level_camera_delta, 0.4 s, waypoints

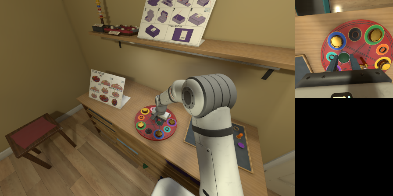R 87 645 468, 0 100 1, -84 0 55, 37. Base. Camera 743, 0 65 76, 100 0 0

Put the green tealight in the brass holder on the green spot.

R400510520500500500497 B500500500
